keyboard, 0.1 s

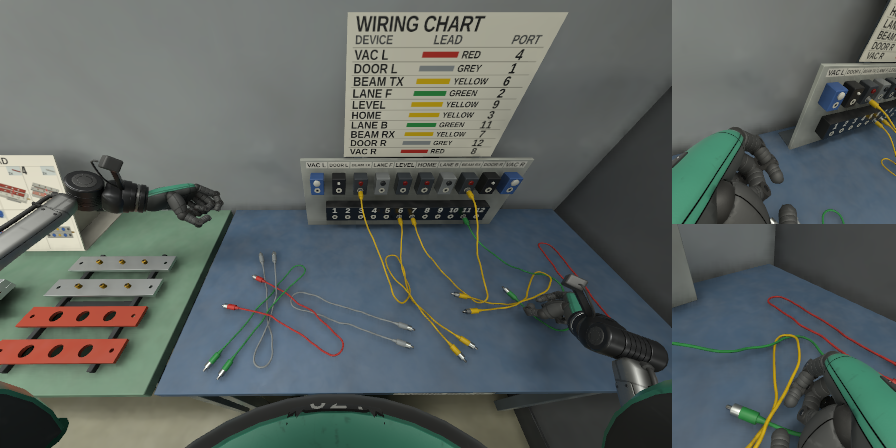R 503 557 255, -24 87 44, 89 2 45, 11, tips 17 29 106, 17 66 108, 6 43 75, -10 40 66, -21 39 60. L -291 378 393, 73 65 -21, -24 -5 -97, 11, tips 17 -28 106, 17 -66 108, 6 -43 74, -10 -40 66, -22 -39 60. Base. Head 0 45. Camera 595, 0 72 70, 100 0 0

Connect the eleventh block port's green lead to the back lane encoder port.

R> a2 f6 w11 k4 e1 l2 x1
